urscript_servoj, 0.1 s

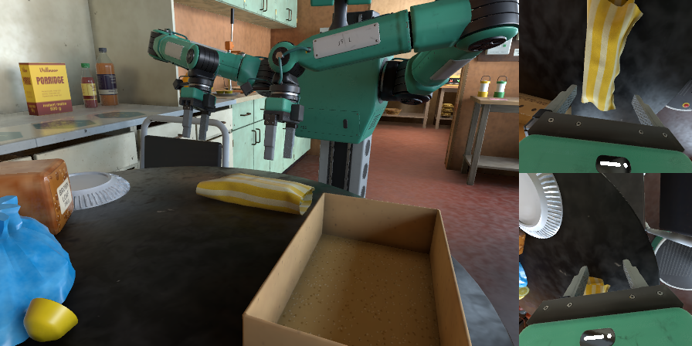R joints 121 58 -116 128 -91 73 -27, 499 -246 117, 28 3 -96, -95 -11 -28, 66. L joints 111 24 -105 110 94 -78 1, 535 42 110, 21 3 -98, -97 -10 -21, 106. Torso joints 450. Base. Camera 1193 390 303, -81 -50 -31, -52 85 0
servoj([2.1149, 1.0068, -2.0184, 2.2407, -1.5948, 1.2772, -0.4756]) # right
rq_move(102) # right
servoj([1.9401, 0.4141, -1.8393, 1.9273, 1.6355, -1.3595, 0.0163]) # left
rq_move(9) # left
set_torso([0.450])
set_base([0.000, 0.000, 0.0000])

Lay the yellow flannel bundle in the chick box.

servoj([2.1226, 1.0225, -2.0142, 2.1969, -1.5125, 1.3270, -0.5460]) # right
servoj([1.8809, 0.3372, -1.7980, 1.7234, 1.7721, -1.4039, -0.1240]) # left
rq_move(0) # left
set_base([0.000, 0.000, -0.0001])
